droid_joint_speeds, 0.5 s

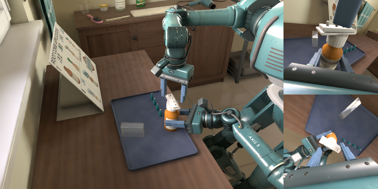R joints 89 12 -81 91 -91 99 29, 433 15 154, 0 1 -100, 76 -65 0, 60. L joints 31 38 -74 124 -28 -51 -108, 438 14 51, 84 -48 -25, -50 -87 0, 52. Torso joints 319. Base. Camera 608 638 637, -9 -80 -59, -99 14 -4

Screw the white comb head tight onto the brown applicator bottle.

[-0.06, 0.01, -0.06, 0.02, -0.06, -0.07, -1.23, 0.55, 0.00, 0.00, 0.00, 0.00, 0.00, 0.00, 0.00, 0.57, 0.000, 0.000, 0.000, 0.000]
